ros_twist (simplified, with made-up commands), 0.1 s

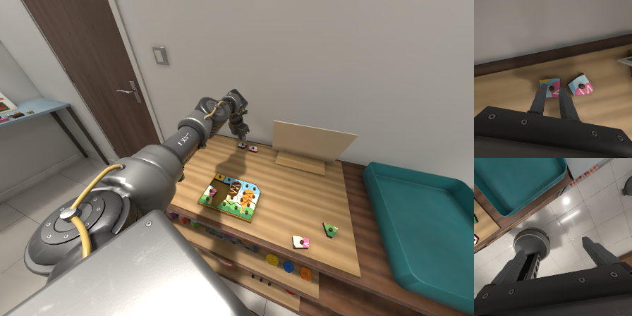R 421 -426 321, 0 0 -100, 0 -100 0, 110. L 729 540 66, 34 -4 -94, -10 -99 0, 24. Base. Head 41 39. Camera 115 56 567, 59 50 -64, 65 -76 0

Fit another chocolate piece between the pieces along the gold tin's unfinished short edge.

right_twist: {linear: {x: 0.000, y: 0.000, z: 0.000}, angular: {x: 0.00, y: 0.00, z: 0.00}}
right_gripper: {position: 0.110}
left_twist: {linear: {x: 0.004, y: 0.008, z: -0.004}, angular: {x: 0.00, y: 0.00, z: 0.00}}
left_gripper: {position: 0.024}
cmd_vel: {linear: {x: 0.000, y: 0.000}, angular: {z: 0.00}}
head: {pan: 0.00, tilt: 0.00}
